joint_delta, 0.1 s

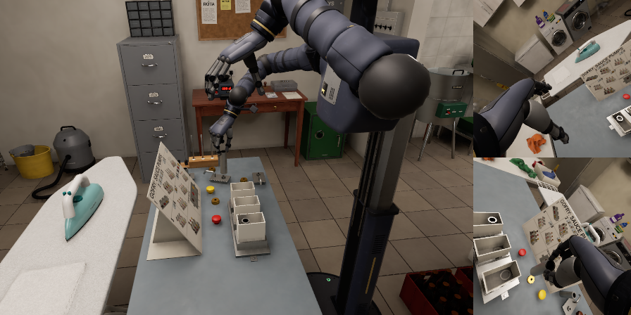R joints 62 61 -87 121 47 -47 34, 459 -167 272, 0 0 -100, 79 62 0, 11, tips 15 29 124, 16 66 125, 7 45 63, -10 42 56, -22 41 51. L joints 111 60 -73 125 86 -97 64, 441 218 611, 0 0 -100, -100 0 0, 96, tips 15 12 123, 21 -106 124, 4 -106 125, -13 -107 122, -28 -104 102. Torso joints 933. Base. Camera 514 927 807, -9 -88 -46, -99 11 -2

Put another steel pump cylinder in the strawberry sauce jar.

R493435498528450447553489t502520493i503480493m500500500r500500500l500500500 L499501500501499501500500 B500500500
